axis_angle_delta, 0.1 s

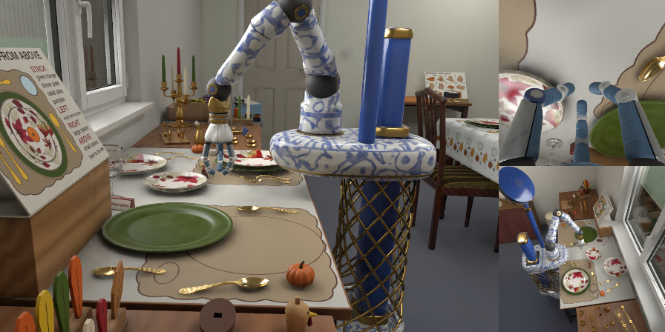R 394 148 89, 0 0 -100, 2 100 0, 27, tips 0 -21 146, 19 11 147, -18 11 147. Base. Camera 306 1504 457, 0 -97 -25, -100 0 2

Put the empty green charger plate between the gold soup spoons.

position: 0.0 0.0 0.0; gripper: 2.7; thumb: 0.0 0.0 0.0; index: 0.0 0.1 0.0; middle: 0.0 0.0 0.0
base: 2.7 2.5 0.0
